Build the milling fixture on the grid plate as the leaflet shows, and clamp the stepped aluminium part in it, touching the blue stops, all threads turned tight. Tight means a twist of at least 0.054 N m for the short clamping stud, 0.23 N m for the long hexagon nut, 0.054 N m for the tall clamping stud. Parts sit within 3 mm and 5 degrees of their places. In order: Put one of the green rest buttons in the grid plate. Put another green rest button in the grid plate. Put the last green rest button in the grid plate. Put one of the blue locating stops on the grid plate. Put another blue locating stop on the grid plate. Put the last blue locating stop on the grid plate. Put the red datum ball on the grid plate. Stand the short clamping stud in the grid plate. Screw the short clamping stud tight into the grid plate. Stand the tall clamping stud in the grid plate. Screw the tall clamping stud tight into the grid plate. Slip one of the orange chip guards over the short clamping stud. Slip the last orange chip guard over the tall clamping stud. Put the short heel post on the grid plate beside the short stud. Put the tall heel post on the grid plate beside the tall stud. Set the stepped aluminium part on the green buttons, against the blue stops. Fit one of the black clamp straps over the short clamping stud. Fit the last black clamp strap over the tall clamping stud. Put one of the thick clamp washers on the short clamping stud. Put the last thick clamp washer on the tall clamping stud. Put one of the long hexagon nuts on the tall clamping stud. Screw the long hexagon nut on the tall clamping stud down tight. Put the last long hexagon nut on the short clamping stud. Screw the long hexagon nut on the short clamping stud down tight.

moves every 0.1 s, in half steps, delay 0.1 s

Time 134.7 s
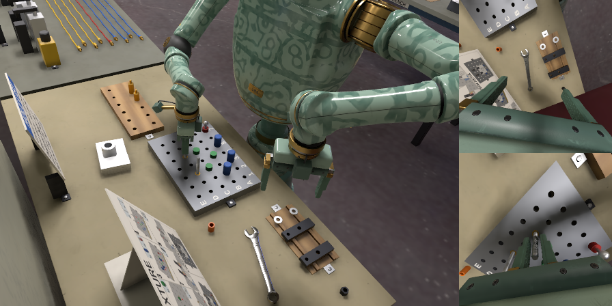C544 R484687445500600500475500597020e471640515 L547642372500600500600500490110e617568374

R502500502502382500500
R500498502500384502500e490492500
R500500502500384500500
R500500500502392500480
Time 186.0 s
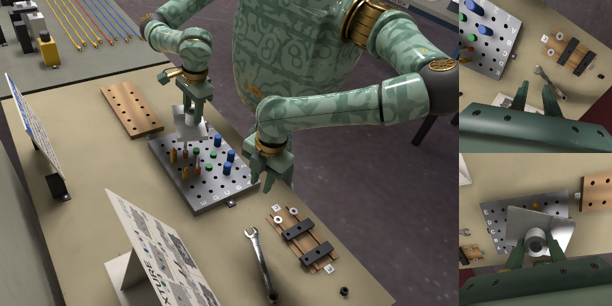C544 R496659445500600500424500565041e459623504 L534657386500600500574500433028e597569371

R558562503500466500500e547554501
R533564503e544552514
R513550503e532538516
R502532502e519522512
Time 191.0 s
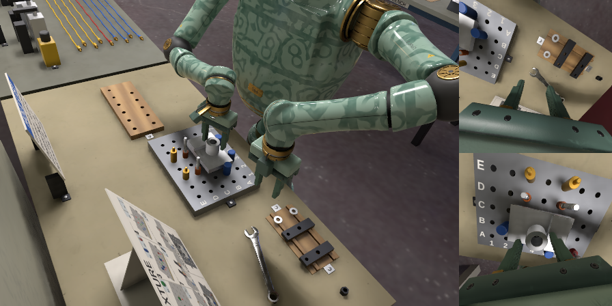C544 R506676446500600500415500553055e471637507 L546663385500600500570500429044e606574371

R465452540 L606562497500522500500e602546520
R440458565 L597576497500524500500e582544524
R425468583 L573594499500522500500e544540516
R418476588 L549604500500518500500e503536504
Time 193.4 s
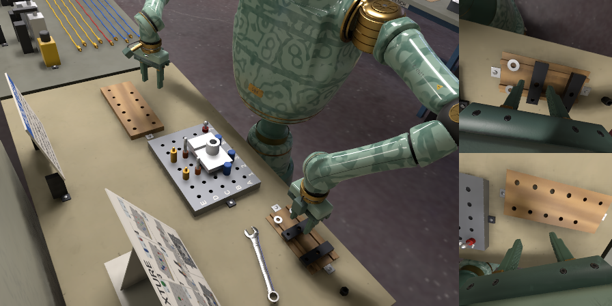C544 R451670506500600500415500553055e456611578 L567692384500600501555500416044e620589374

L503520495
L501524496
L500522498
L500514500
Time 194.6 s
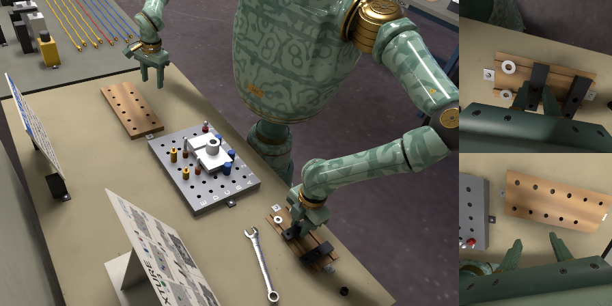C544 R451670506500600500415500553055e456611578 L567698383500600500555500416027e617591374

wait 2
L498480500
L489456506
L463434520
L436424535
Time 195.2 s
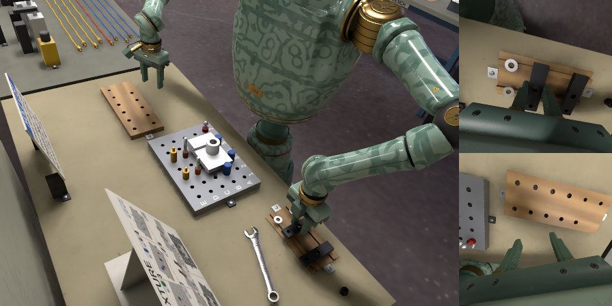C544 R451670505500600500415500553055e456611578 L565691384500600500555500416027e618588374

L412428548
L401440557
L396452560
L394462560
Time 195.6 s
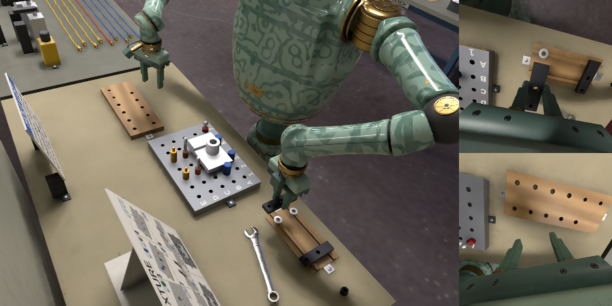C544 R451670505500600500415500553055e456611578 L546677396500600500555499416027e600585371

L394468560
L394472560
L392476561
L390482563
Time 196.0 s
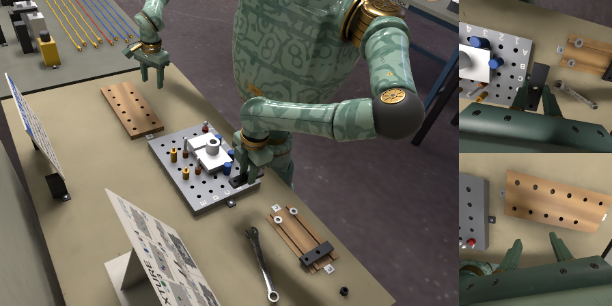C544 R451670505500600500415500553055e456611578 L520670411501600500555500416027e574586374

L390488563
L394496560
L414508550
L440518535498500502500
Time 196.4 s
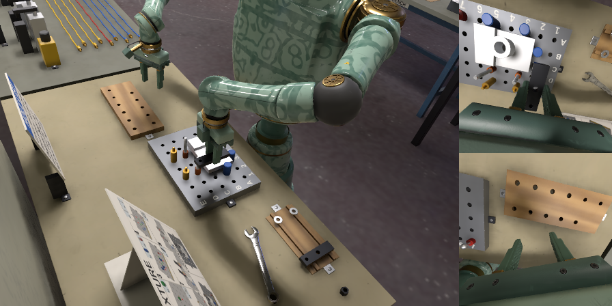C544 R451670506500600500415500553055e456611578 L499669423501600500555500416027e552588385

L469526517
L491528504
L502518498
hold
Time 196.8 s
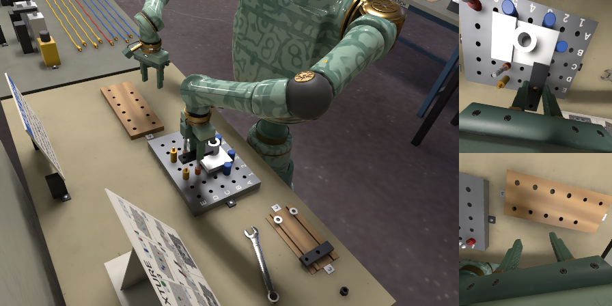C544 R451670505500600500415500553055e456611578 L493675427501600500555500416027e548592389

hold
hold
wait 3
L502498502
L505498505
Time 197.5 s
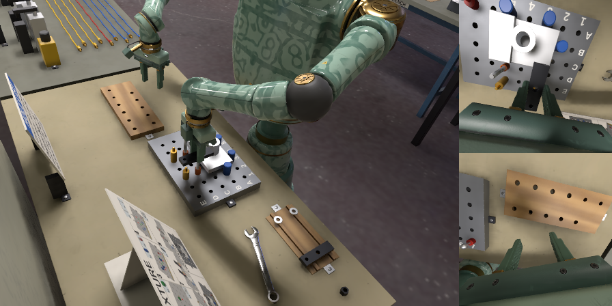C544 R451670505500600500415500553055e456611578 L494675426500600500555500416027e548592388

L505498505
L503500504
L503500504
hold
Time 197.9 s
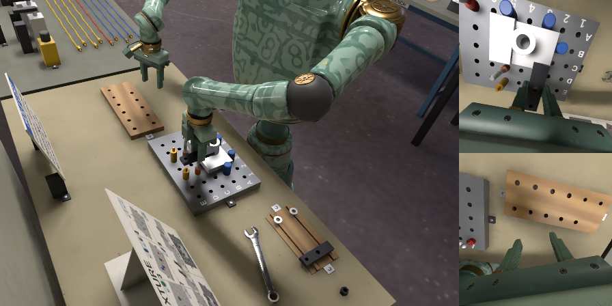C544 R451670505500600500415500553055e456611578 L494675427500600500555500416027e548592389

L502502502
L500506502
L500508502
L500506500
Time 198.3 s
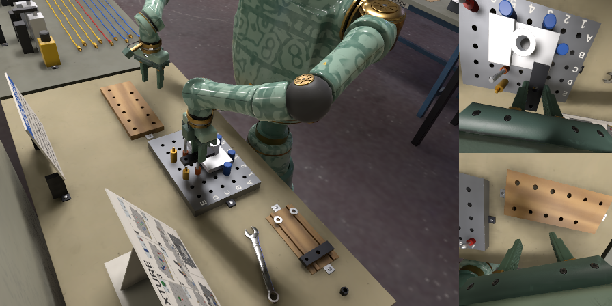C544 R451670505500600500415500553055e456611578 L494677428500600500555500416027e548593389

L502504500
hold
hold
hold
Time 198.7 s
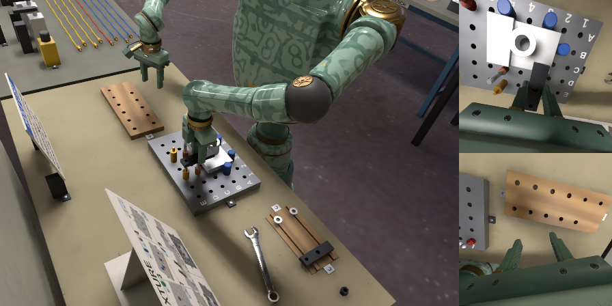C544 R451670505500600500415500553055e456611578 L494678427500600500555500416027e548594389

hold
L500510500
L500522500
L500526502
L500522502
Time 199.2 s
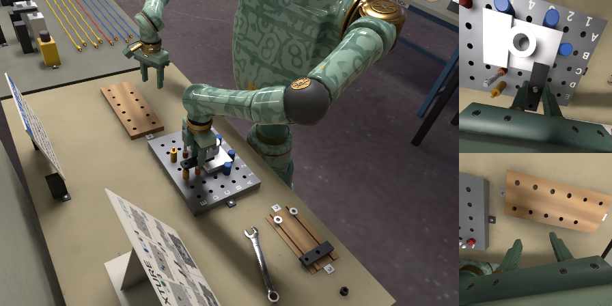C544 R451670505500600500415500553055e456611578 L494682428500600500555500416027e548596390

L502518500
L502514500
L502508500
L500504500500500500511
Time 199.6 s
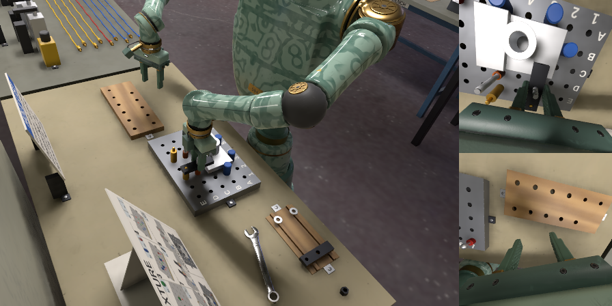C544 R451670505500600500415500553055e456611578 L495685427500600500555500416027e548599391

hold
hold
hold
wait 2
L502482500
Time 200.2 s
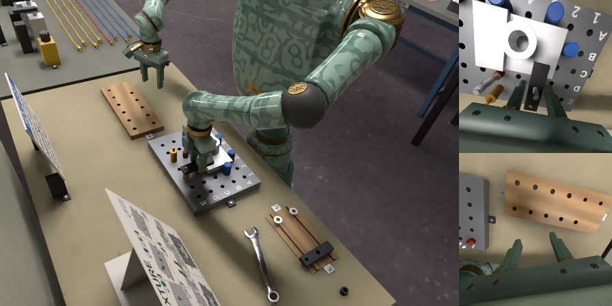C544 R451670506500600500415500553055e456611578 L494686427500600500555500416038e548599391

L500464500
L500452500
L505450497500498500500
L525458485500488500500
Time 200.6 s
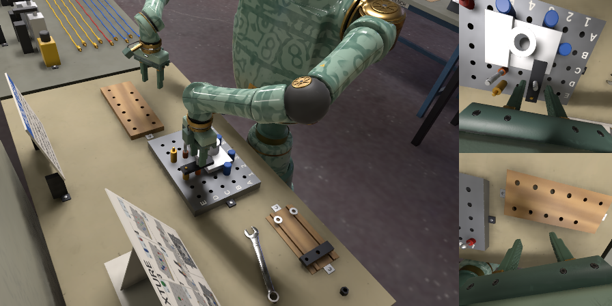C544 R451670506500600500415500553055e456611578 L495676427500600500555500417038e549593388

L547470468500476500500
L564482454500456500500
L575490448500436500506
L575496448500426500500
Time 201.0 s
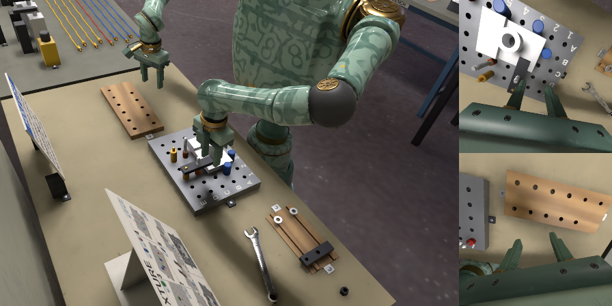C544 R451670505500600500415500553055e456611578 L508672418499600500579500439043e563590379

L568500454500424498500
L563502457500424498500
L559502459500424500500e580518482
L558504462500424500500
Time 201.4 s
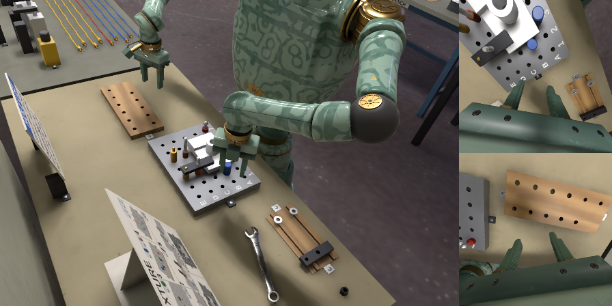C544 R451670506500600500415500553055e456611578 L521672408499600500600501492044e580592373

L558506462500424498500
L556506462500426498500
L554506463500426500500
L554506463498424500500
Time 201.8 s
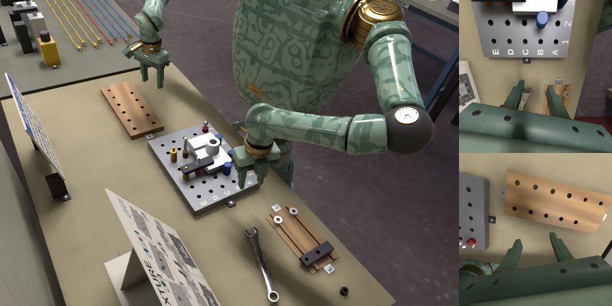C544 R451670505500600500415500553055e456611578 L533673399500600500588500548044e597595372

L556508462498424498500
L554508463500426500500
L554508463500426500500
L556510462500424498500
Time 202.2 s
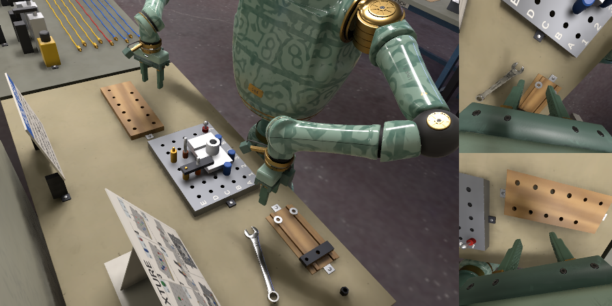C544 R451670505500600500415500553055e456611578 L545675391500600500547500588044e612596374

L557512460498424498500
L559514457498426500500
L561516457500426500500
L566520454500424500500
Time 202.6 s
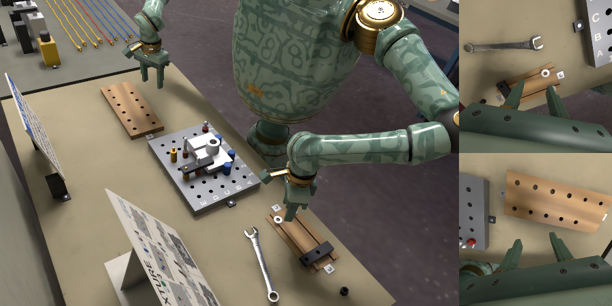C544 R451670505500600500415500553055e456611578 L558678381500600501491499600044e625595377

L570526451498426500500
L575536448498440500500
L577546448500456498500
L556546462500478498500
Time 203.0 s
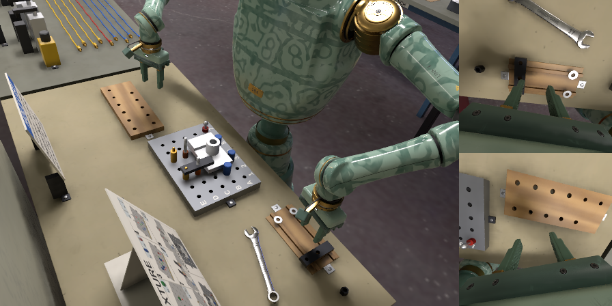C544 R451670506500600500415500553055e456611578 L574686370500600500447500585044e634593381

L529540480500494500500
L509522494
L502506500
hold
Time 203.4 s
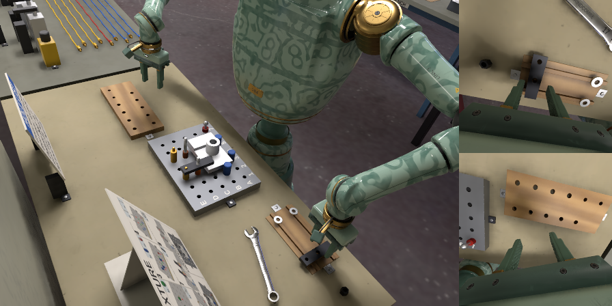C544 R451670506500600500415500553055e456611578 L578692367500600501445499584044e634594382

hold
hold
L494508493
L489518488
L492524491
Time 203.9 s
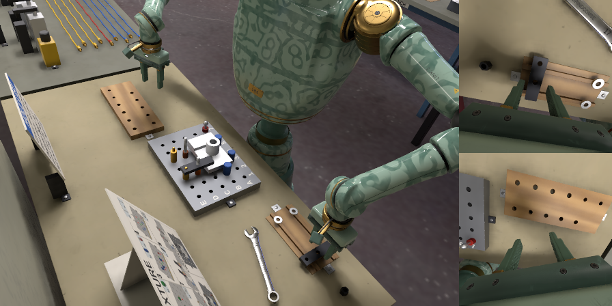C544 R451670506500600500415500553055e456611578 L577694366500600501445499584044e633596381

L497524496
L502516500498500500500
hold
hold
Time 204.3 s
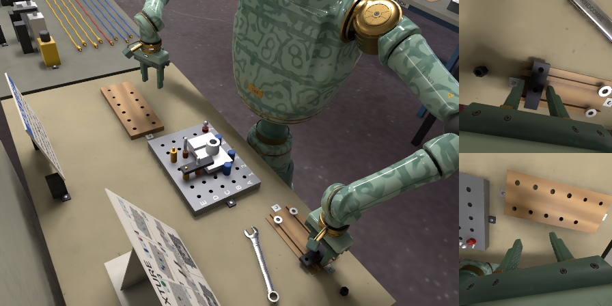C544 R451670505500600500415500553055e456611578 L577698365500600500445500584044e631597381

hold
L500500500500500500472
hold
hold
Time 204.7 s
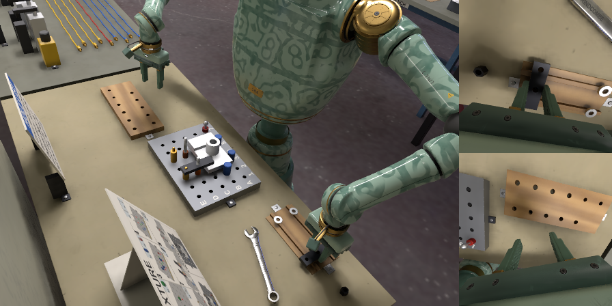C544 R451670505500600500415500553055e456611578 L577698365500600500445500584027e631597381

hold
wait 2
L496480503
L489460508
L466440525
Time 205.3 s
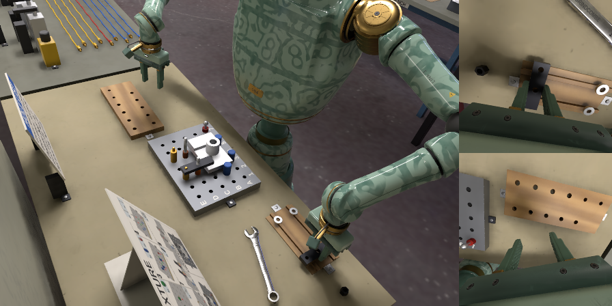C544 R451670505500600500415500553055e456611578 L576694366500600500445500584027e632596381

L442428546e488484490
L423432563e468496484
L412446569e451510479
L408456572e434516477
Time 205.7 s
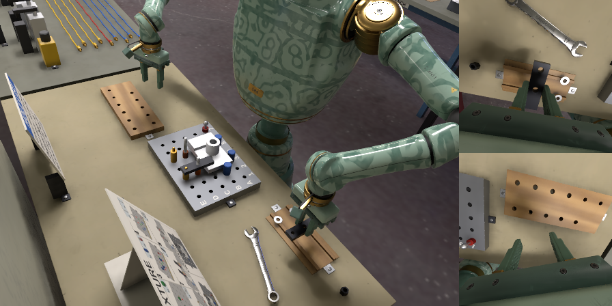C544 R451670506500600500415500553055e456611578 L560680378500600500445500584027e626595378

L409462574e424522479
L407466576e412522481
L407470576
L407474576
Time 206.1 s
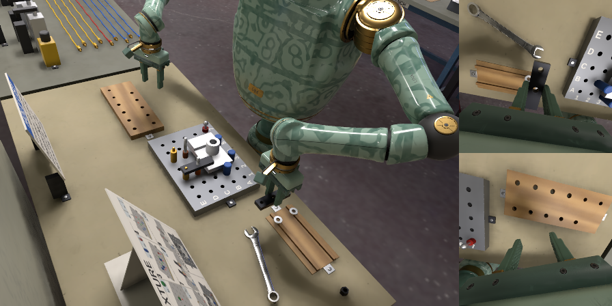C544 R451670505500600500415500553055e456611578 L540673395500600500445500584027e607600374

L405476576
L405478576
L405480576
L405482576
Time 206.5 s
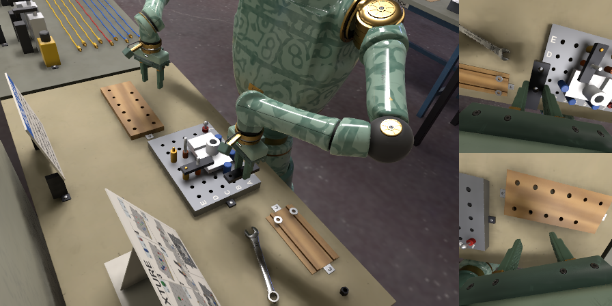C544 R451670505500600500415500553055e456611578 L520668412501600500445500584027e582604376

L405484576498500502500
L406488578
L406492578
L405494576
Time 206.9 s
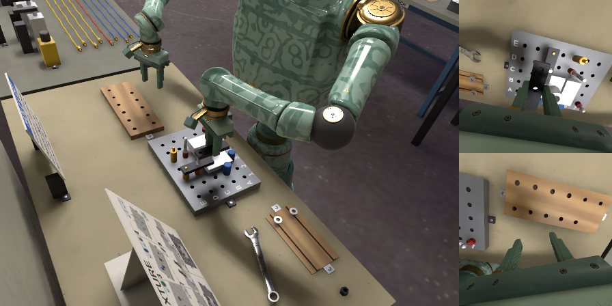C544 R451670505500600500415500553055e456611578 L499666429501600500445501584027e557605387

L409500574
L428510557
L451518541
L475524519
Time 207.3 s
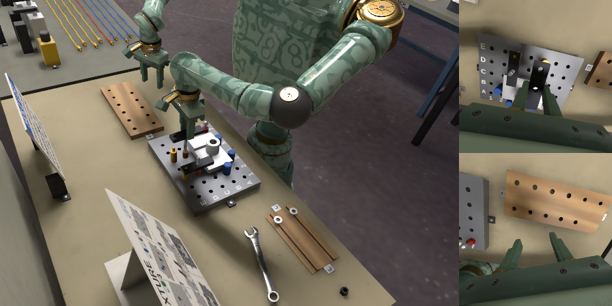C544 R451670506500600500415500553055e456611578 L483668442501600500445501583027e542607401

L495526503e494506509
L504518497e500498498
hold
hold
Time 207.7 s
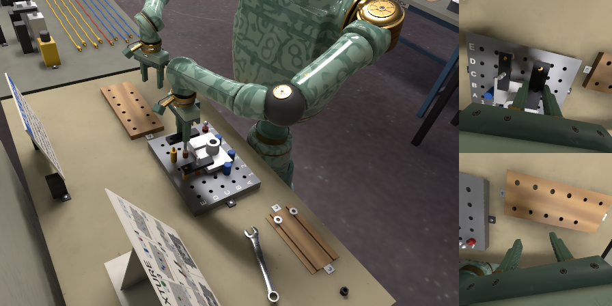C544 R451670505500600500415500553055e456611578 L482672443500600500445500584027e541607402

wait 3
L500498500
L500498500
hold
hold
L505498503
L505500505
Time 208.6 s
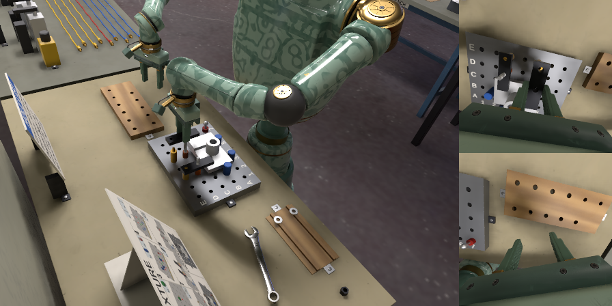C544 R451670505500600500415500553055e456611578 L482672443500600500445500584027e541607402

L505500505
hold
L502498502
L502498502
L503498504
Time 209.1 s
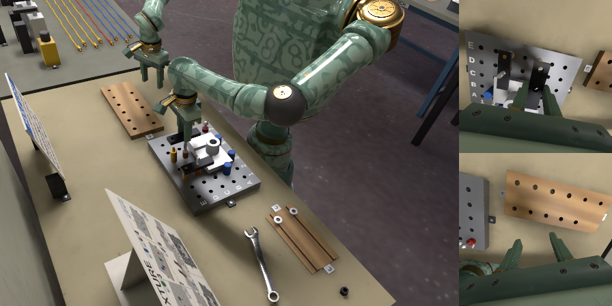C544 R451670505500600500415500553055e456611578 L483672444500600500445500584027e541608402

L502500502
L502502502
L502506500
L502508500
